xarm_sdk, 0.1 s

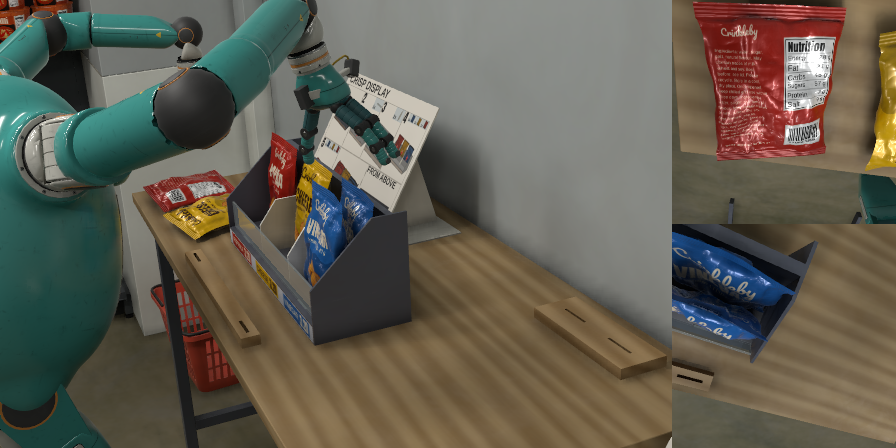R 379 -419 257, 24 -14 -96, 17 -97 19, 126, tips 0 -86 139, 12 85 140, -12 85 140. L 522 350 114, 0 -1 -100, -15 -99 1, 126, tips 0 102 126, 12 -102 129, -12 -102 129. Base. Camera -401 -1499 672, 53 76 -36, 80 -59 -7
right.set_servo_cartesian([379.3, -419.2, 257.3, 168.8, -12.1, 12.6])
right.set_gripper_position(850)
right.move_thumb(0.0, -85.8, 139.2)
right.move_index(11.5, 85.3, 140.2)
right.move_middle(-11.5, 85.0, 139.7)
left.set_servo_cartesian([521.7, 349.8, 113.7, 179.7, 0.1, -8.4])
left.set_gripper_position(850)
left.move_thumb(0.0, 101.8, 125.7)
left.move_index(11.5, -102.1, 128.8)
left.move_middle(-11.5, -101.7, 128.9)
base.move(0.0, 0.0, 0.0)

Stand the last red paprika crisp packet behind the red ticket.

right.set_servo_cartesian([379.2, -419.2, 257.4, 168.8, -12.1, 12.6])
right.move_index(11.5, 85.2, 140.3)
right.move_middle(-11.5, 85.1, 139.7)
left.set_servo_cartesian([511.6, 352.5, 91.7, 179.7, 0.1, -8.4])
left.set_gripper_position(848)
left.move_thumb(0.0, 89.8, 135.7)
left.move_index(11.5, -89.1, 136.8)
left.move_middle(-11.5, -88.7, 137.0)
base.move(-0.1, -0.1, 0.0)
